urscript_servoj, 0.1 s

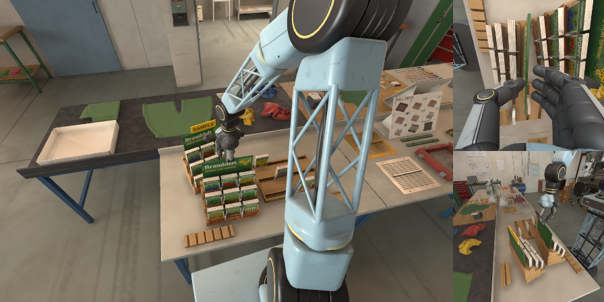R joints 20 24 24 123 -21 29 23, 621 -1 371, 12 0 -99, 99 -8 12, 12, tips 0 -19 175, 30 17 178, 0 17 178, -30 17 178. Torso joints 717. Base. Camera 17 181 1068, 66 -19 -73, -28 -96 0
servoj([0.3518, 0.4226, 0.4143, 2.1462, -0.3594, 0.5101, 0.4079])
rq_move(234)
set_thumb([0.000, -0.019, 0.175])
set_index([0.030, 0.017, 0.178])
set_middle([0.000, 0.017, 0.178])
set_ring([-0.030, 0.017, 0.178])
set_torso([0.717])
set_base([0.000, 0.000, 0.0000])

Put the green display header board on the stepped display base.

servoj([0.3816, 0.3630, 0.4442, 2.1750, -0.3192, 0.5361, 0.3766])
rq_move(203)
set_thumb([0.000, -0.030, 0.175])
set_index([0.030, 0.027, 0.178])
set_middle([0.000, 0.027, 0.178])
set_ring([-0.030, 0.027, 0.178])
